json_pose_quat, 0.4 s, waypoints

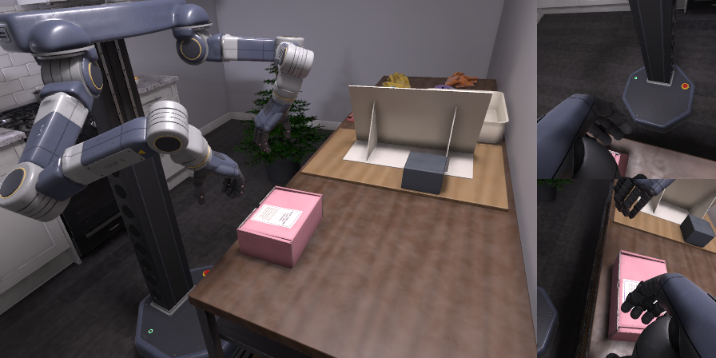R 428 -177 195, -25 0 -97, 27 96 -7, 50, tips 15 14 124, 21 79 125, 4 80 125, -13 80 121, -27 82 109. L 420 117 209, 4 38 -93, 72 63 29, 50, tips 15 -14 124, 21 -79 125, 4 -80 125, -13 -80 121, -28 -82 109. Base. Camera 894 -645 587, -49 72 -49, 85 52 -8
{"right": {"position": [0.428, -0.177, 0.195], "rotation": [0.125, -0.138, -0.982, 0.018], "gripper": 0.050, "thumb": [0.015, 0.014, 0.124], "index": [0.021, 0.079, 0.125], "middle": [0.004, 0.080, 0.125], "ring": [-0.013, 0.080, 0.121], "little": [-0.027, 0.082, 0.109]}, "left": {"position": [0.420, 0.117, 0.209], "rotation": [0.055, -0.388, -0.901, -0.185], "gripper": 0.050, "thumb": [0.015, -0.014, 0.124], "index": [0.021, -0.079, 0.125], "middle": [0.004, -0.080, 0.125], "ring": [-0.013, -0.080, 0.121], "little": [-0.028, -0.082, 0.109]}, "base": [0.000, 0.000, 0.000]}

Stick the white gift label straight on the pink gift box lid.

{"done": true}
